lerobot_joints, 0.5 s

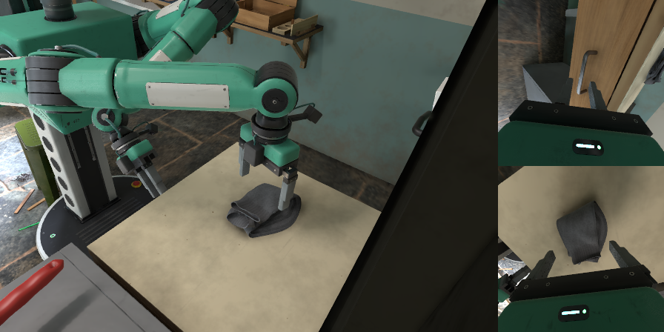R joints 108 -2 -111 33 -62 94 -44, 777 -40 955, 0 0 -100, 97 -23 0, 109. L joints 117 -5 -118 114 63 -75 37, 511 -96 816, 69 0 -72, 72 1 69, 32. Torso joints 451. Base. Camera 1029 -464 1399, -44 64 -63, 79 60 6
{"right_j1.pos": 108.3, "right_j2.pos": -1.6, "right_j3.pos": -111.1, "right_j4.pos": 32.9, "right_j5.pos": -62.4, "right_j6.pos": 94.3, "right_j7.pos": -44.3, "right_grip.pos": 99, "left_j1.pos": 116.9, "left_j2.pos": -4.9, "left_j3.pos": -117.7, "left_j4.pos": 113.7, "left_j5.pos": 63.0, "left_j6.pos": -74.7, "left_j7.pos": 37.4, "left_grip.pos": 29, "t1.pos": 451.2, "forward.pos": 0.0, "left.pos": 0.0, "turn_left.pos": 0.0}

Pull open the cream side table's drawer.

{"right_j1.pos": 105.3, "right_j2.pos": -5.9, "right_j3.pos": -111.2, "right_j4.pos": 23.7, "right_j5.pos": -63.3, "right_j6.pos": 95.2, "right_j7.pos": -52.7, "right_grip.pos": 99, "left_j1.pos": 114.8, "left_j2.pos": -5.3, "left_j3.pos": -119.5, "left_j4.pos": 111.0, "left_j5.pos": 61.1, "left_j6.pos": -73.3, "left_j7.pos": 36.6, "left_grip.pos": 29, "t1.pos": 451.2, "forward.pos": 0.0, "left.pos": 0.1, "turn_left.pos": 0.0}
